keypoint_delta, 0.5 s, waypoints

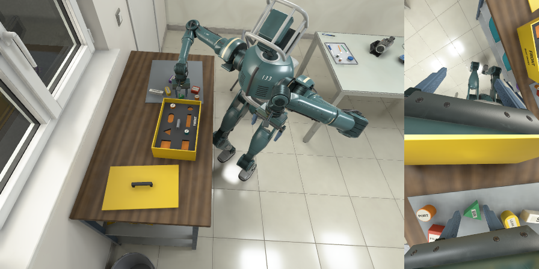R -91 1071 1063, 0 100 -1, -99 0 -14, 52. L 306 784 582, 0 100 0, -71 0 71, 110. Base. Camera 1107, 3 82 57, 100 -4 0

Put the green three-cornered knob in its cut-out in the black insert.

R500501499493500501507500503 L500501500 B500500500
